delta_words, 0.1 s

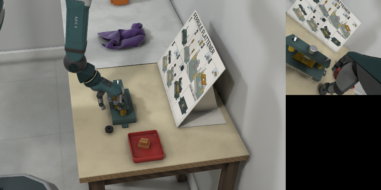R -96 1034 1184, 0 100 -1, 100 0 -1, 26, tips 15 18 124, 15 75 125, 7 43 74. Base. Camera 1129, 1 64 77, 100 -2 0

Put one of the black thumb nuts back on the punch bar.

R left 5 down 33 near 21 cw 3 open 1t500500500i500500500m500500500 B500500500
